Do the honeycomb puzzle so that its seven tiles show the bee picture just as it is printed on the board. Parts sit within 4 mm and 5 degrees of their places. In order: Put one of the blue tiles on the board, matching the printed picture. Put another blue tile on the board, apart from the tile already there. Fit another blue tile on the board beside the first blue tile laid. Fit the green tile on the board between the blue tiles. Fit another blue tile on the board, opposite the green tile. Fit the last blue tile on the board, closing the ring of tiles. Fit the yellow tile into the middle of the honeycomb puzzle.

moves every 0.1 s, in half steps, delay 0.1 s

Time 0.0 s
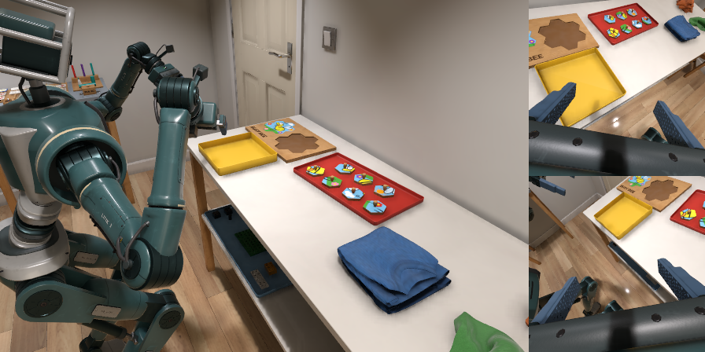C530 R458583453499563578600508495110e448609368 L432596559573564475473493404110e344616591

hold
B501499498
B503497491
B507495482
B510492472
B513489463
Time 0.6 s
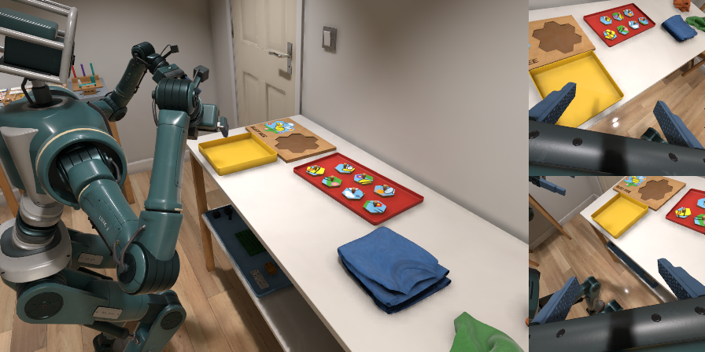C530 R461582448503563578599508490110e446609363 L439596555572564471469493405110e354616591

B516486455
B518484448
B521481441
B523479435
B525478429
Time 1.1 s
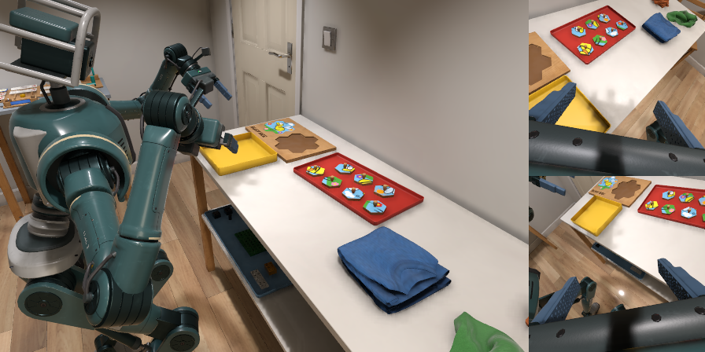C530 R468582428516563576596508473110e440609349 L466596537565564459453493412110e383616588

B526476424
B527475421
B527474419
B528474419
B528474418
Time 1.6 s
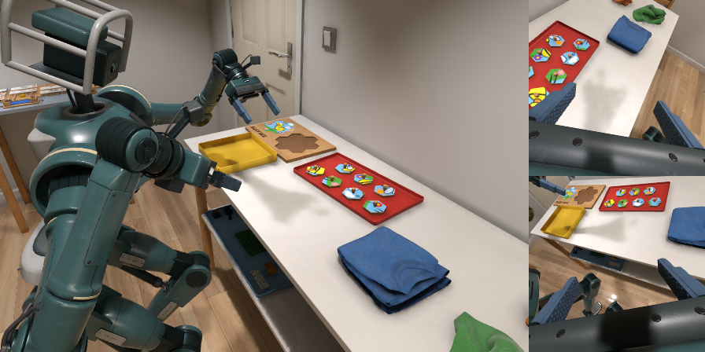C530 R472582389540563567582508444110e418609322 L504596494549564441427493432110e446616566

B528474418
B527474420
B526475423
B525477427
B524479432
